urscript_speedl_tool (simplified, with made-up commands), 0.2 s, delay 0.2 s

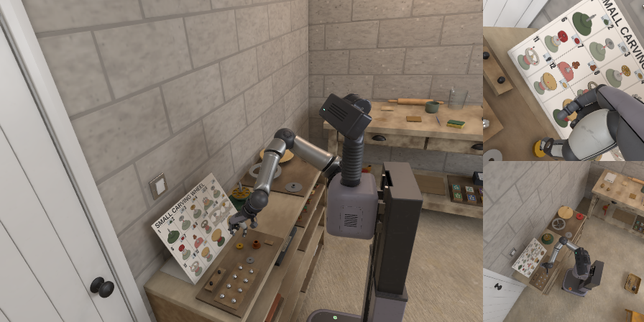R -102 823 920, 0 100 1, -96 0 29, 17, tips 13 19 104, 13 61 105, 5 36 62, -8 34 56. Base. Camera 976, -5 47 88, 99 11 0

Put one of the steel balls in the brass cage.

speedl(in_tool([0.000, 0.000, 0.000, 0.00, 0.00, 0.00]), a=5)
rq_move(199)
set_thumb([0.000, 0.000, 0.000])
set_index([0.000, 0.000, 0.000])
set_middle([0.000, 0.000, 0.000])
set_ring([0.000, 0.000, 0.000])
set_base([-0.007, 0.022, 0.07])
